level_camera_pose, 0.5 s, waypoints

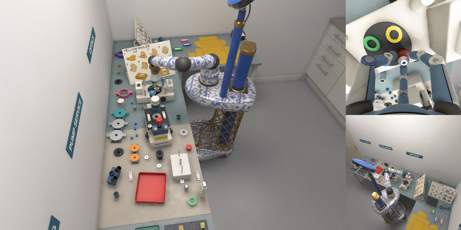R -117 1182 1333, 8 100 -3, 74 -8 -67, 31, tips 0 -23 146, 20 12 146, -21 13 146. Base. Camera 2093, 0 75 66, 100 0 0
R471796583508600497574492433031t500500500i500500500m500500500 B500500500

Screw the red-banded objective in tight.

R471794584508600496590491458038t500496501i503501500m497501500
